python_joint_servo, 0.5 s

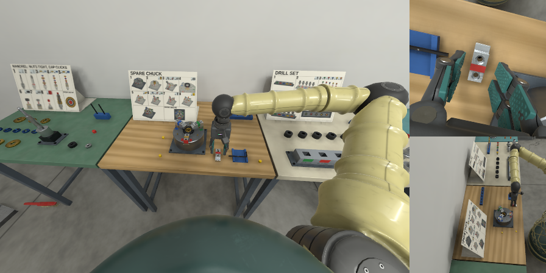R joints 106 59 76 134 -83 -84 -83, 523 -197 919, -2 1 -100, 39 92 0, 48. Torso joints 574. Base. Head -15 45. Camera 129 -22 1425, 68 -18 -71, -26 -97 0
arm.servo_j([1.855, 1.026, 1.320, 2.341, -1.448, -1.460, -1.448])
arm.gripper.move(0.048)
torso.move(0.574)
base.move(0.000, 0.000, 0.000)
head.move(-0.261, 0.785)

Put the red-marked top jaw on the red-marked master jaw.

arm.servo_j([1.855, 1.020, 1.309, 2.354, -1.484, -1.457, -1.474])
arm.gripper.move(0.041)
head.move(-0.259, 0.784)
